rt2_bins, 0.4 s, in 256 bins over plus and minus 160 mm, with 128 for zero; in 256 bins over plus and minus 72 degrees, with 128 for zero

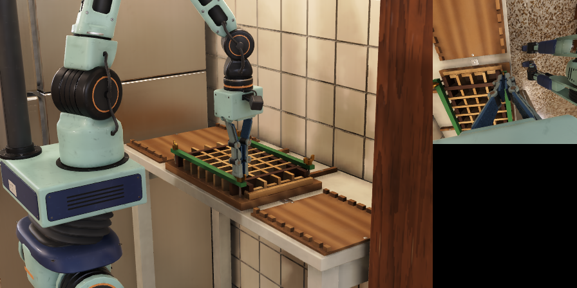R 346 -75 86, 0 -1 -100, -99 -15 0, 3. Base. Camera -465 -1295 590, 50 81 -29, 85 -53 -3

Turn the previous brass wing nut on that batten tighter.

0 128 128 128 128 129 57 254 128 128 128
